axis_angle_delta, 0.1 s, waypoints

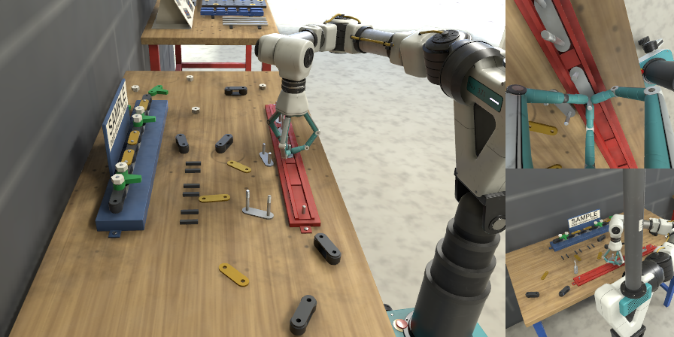R 410 -273 2, -1 2 -100, -50 86 2, 6, tips 0 -10 167, 8 4 167, -8 5 167. Base. Camera 713 795 666, -16 -83 -53, -98 17 3

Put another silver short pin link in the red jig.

position: 0.0 0.0 -0.1; rotation: -0.90 -0.08 -0.42 0.3; gripper: 1.3; thumb: 0.0 -0.5 0.0; index: 0.4 0.3 0.0; middle: -0.5 0.2 0.0
